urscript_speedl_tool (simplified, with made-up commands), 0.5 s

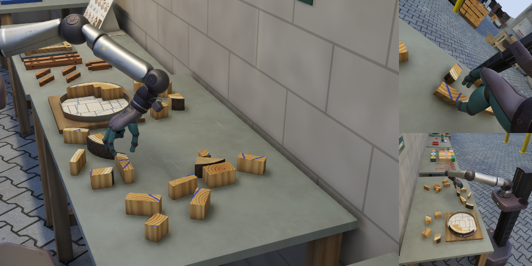R -230 801 1537, -3 100 0, -93 -3 -36, 43, tips 15 18 125, 23 75 125, 6 76 125, -10 41 66, -21 39 59. Base. Camera 892, 0 44 90, 100 -1 0

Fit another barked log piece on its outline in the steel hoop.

speedl(in_tool([-0.004, -0.001, -0.002, 0.00, 0.00, 0.00]), a=5)
rq_move(141)
set_thumb([0.000, 0.000, 0.000])
set_index([0.000, 0.000, 0.000])
set_middle([0.000, 0.000, 0.000])
set_ring([0.000, 0.000, 0.000])
set_little([0.000, 0.000, 0.000])
set_base([0.000, 0.000, 0.000])
